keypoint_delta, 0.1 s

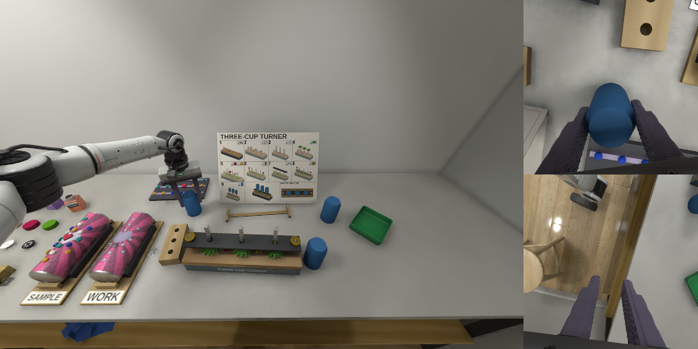R 379 242 52, 0 100 0, -12 0 99, 30. L -280 507 481, 0 100 0, -93 0 -37, 56. Base. Head 10 38. Camera 571, 0 61 79, 100 0 0

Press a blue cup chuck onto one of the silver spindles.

R500500500 L501496498509499505491499497 B500500500 E499500
